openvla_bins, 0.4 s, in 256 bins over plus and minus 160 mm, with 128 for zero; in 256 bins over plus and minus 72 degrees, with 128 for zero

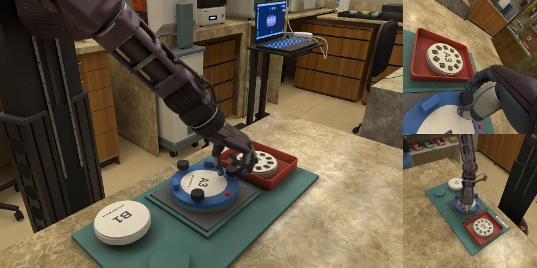R 63 73 657, 0 90 44, 99 -6 12, 32, tips 12 17 105, 20 62 106, 5 62 105, -8 34 55, -18 33 50. Base. Camera 427, 0 -89 -45

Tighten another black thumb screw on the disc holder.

128 128 128 128 128 128 91 128 131 128 128 126 128 128 126 128 128 128 128 128 128 128 128 128 128
